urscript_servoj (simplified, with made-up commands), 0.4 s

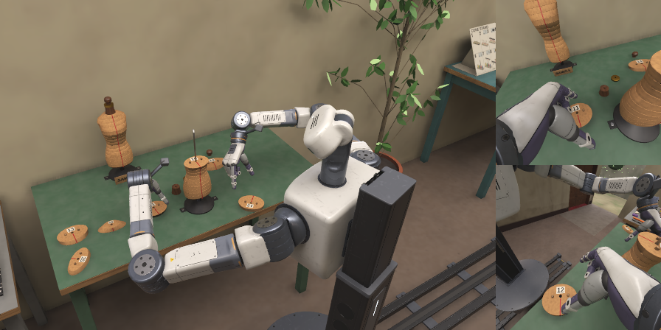R joints 90 33 -88 90 132 -77 -36, 452 -47 912, -42 -4 -91, -11 99 1, 66, tips 15 -8 124, 15 102 125, 6 44 74, -10 40 66, -22 39 60. L joints 65 53 -56 93 79 -61 34, 629 217 891, -8 -43 -90, -99 14 2, 65, tips 15 8 124, 15 -99 126, 6 -44 74, -10 -40 66, -22 -39 59. Torso joints 572. Base. Camera -424 838 1889, 56 -58 -59, -72 -70 1
right: servoj([1.5689, 0.5844, -1.5422, 1.5640, 2.3029, -1.3444, -0.6363])
right: rq_move(81)
right: set_thumb([0.015, -0.008, 0.124])
right: set_index([0.015, 0.102, 0.125])
right: set_middle([0.006, 0.044, 0.074])
right: set_ring([-0.010, 0.040, 0.066])
right: set_little([-0.022, 0.039, 0.060])
left: servoj([1.1316, 0.9212, -0.9729, 1.6238, 1.3783, -1.0663, 0.5996])
left: rq_move(83)
left: set_thumb([0.015, 0.008, 0.124])
left: set_index([0.015, -0.099, 0.126])
left: set_middle([0.006, -0.044, 0.074])
left: set_ring([-0.010, -0.040, 0.066])
left: set_little([-0.022, -0.039, 0.059])
set_torso([0.572])
set_base([0.000, 0.000, 0.0000])

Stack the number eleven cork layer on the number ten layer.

right: servoj([1.5704, 0.5848, -1.5413, 1.5651, 2.3043, -1.3449, -0.6346])
right: set_thumb([0.015, -0.007, 0.124])
right: set_middle([0.006, 0.043, 0.073])
right: set_little([-0.021, 0.040, 0.059])
left: servoj([1.1102, 0.8224, -1.0096, 1.4047, 1.4104, -0.9932, 0.4173])
left: set_thumb([0.015, 0.009, 0.124])
left: set_index([0.015, -0.102, 0.125])
left: set_ring([-0.010, -0.040, 0.065])
left: set_little([-0.021, -0.039, 0.059])
set_torso([0.571])
set_base([0.000, 0.000, -0.0001])
